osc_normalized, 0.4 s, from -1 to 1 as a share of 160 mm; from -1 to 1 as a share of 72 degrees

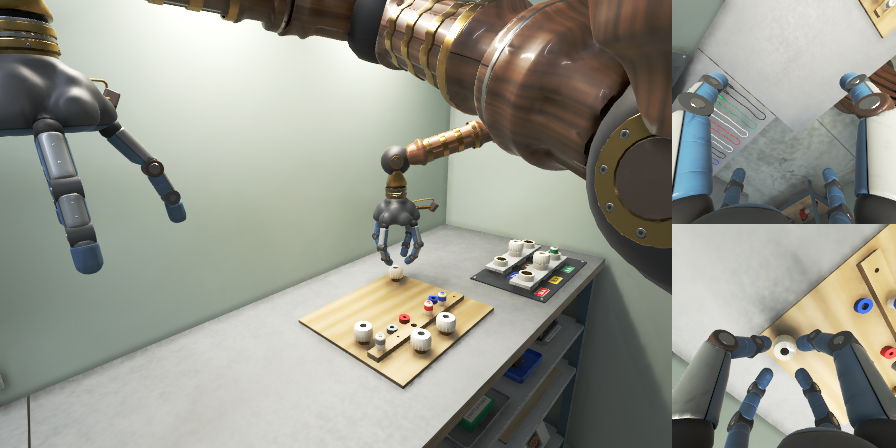R 732 -286 89, -1 0 -100, -11 99 0, 56, tips 0 -38 179, 38 0 179, 0 38 179, -37 0 179. L 578 453 391, 0 0 -100, 0 -100 0, 195, tips 0 110 179, 110 0 179, 0 -110 179, -110 0 179. Base. Camera 95 468 501, 74 -61 -30, -65 -76 -5

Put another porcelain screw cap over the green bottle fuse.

[0.009, 0.019, -0.035, -0.002, 0.002, 0.004, 0.43, 0.000, 0.000, 0.000, 0.000, 0.000, 0.000, 0.000, 0.000, 0.000, 0.000, 0.000, 0.000, -0.002, -0.001, 0.002, 0.000, 0.000, 0.000, -1.00, 0.000, 0.000, 0.000, 0.000, 0.000, 0.000, 0.000, 0.000, 0.000, 0.000, 0.000, 0.000, 0.000, 0.000, 0.000]
